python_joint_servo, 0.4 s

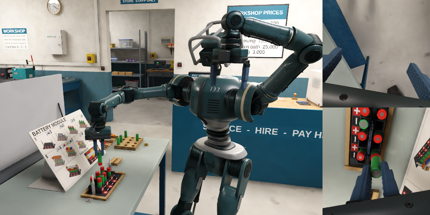R joints 86 33 -88 67 -93 89 -23, 581 -231 147, 0 0 -100, 83 -55 0, 17. L joints -8 138 44 99 -36 104 -141, 330 255 494, 0 0 -100, 0 100 0, 110. Torso joints 455. Base. Camera 1078 711 610, -67 -71 -23, -73 68 1
right.servo_j([1.503, 0.572, -1.532, 1.162, -1.624, 1.556, -0.396])
right.gripper.move(0.017)
left.servo_j([-0.141, 2.410, 0.761, 1.725, -0.636, 1.809, -2.463])
left.gripper.move(0.110)
torso.move(0.455)
base.move(0.000, 0.000, 0.000)

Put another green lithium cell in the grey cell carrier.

right.servo_j([1.490, 0.328, -1.529, 0.782, -1.635, 1.533, -0.149])
right.gripper.move(0.000)
left.servo_j([-0.141, 2.411, 0.761, 1.725, -0.634, 1.809, -2.462])
